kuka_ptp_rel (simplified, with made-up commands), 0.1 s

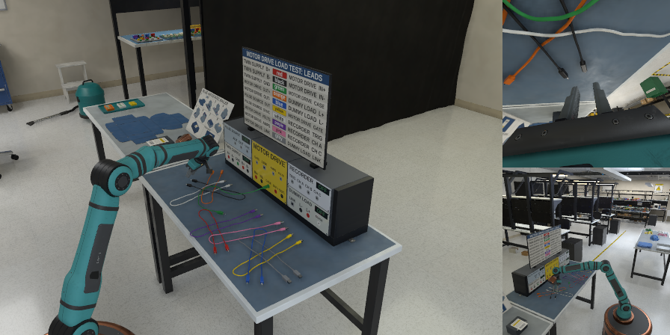R joints -16 24 79 36 80 -98, 821 355 77, -17 55 -82, -96 -29 0, 26. Camera -125 -1305 1070, 56 69 -46, 77 -64 -2

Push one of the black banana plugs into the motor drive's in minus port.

PTP_REL {A1 0.57, A2 0.16, A3 1.23, A4 3.19, A5 -0.36, A6 -1.84}
